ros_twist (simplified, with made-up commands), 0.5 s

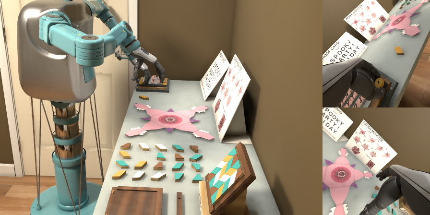R 419 -182 257, 0 0 -100, 100 0 0, 96, tips 15 -12 123, 21 106 124, 4 106 125. L 337 393 52, 0 0 -100, -94 35 0, 31, tips 15 -24 124, 23 -70 126, 6 -70 125. Base. Camera 534 -1653 733, -3 92 -38, 100 5 3

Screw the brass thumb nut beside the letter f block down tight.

right_twist: {linear: {x: 0.000, y: 0.000, z: 0.000}, angular: {x: 0.00, y: 0.00, z: 0.00}}
right_gripper: {position: 0.096}
right_thumb: {thumb_x: 0.000, thumb_y: 0.000, thumb_z: 0.000}
right_index: {index_x: 0.000, index_y: 0.000, index_z: 0.000}
right_middle: {middle_x: 0.000, middle_y: 0.000, middle_z: 0.000}
left_twist: {linear: {x: 0.000, y: 0.000, z: 0.000}, angular: {x: 0.00, y: 0.00, z: 0.04}}
left_gripper: {position: 0.005}
left_thumb: {thumb_x: 0.000, thumb_y: -0.007, thumb_z: 0.000}
left_index: {index_x: 0.000, index_y: 0.006, index_z: -0.002}
left_middle: {middle_x: 0.000, middle_y: 0.016, middle_z: 0.000}
cmd_vel: {linear: {x: 0.000, y: 0.000}, angular: {z: 0.000}}
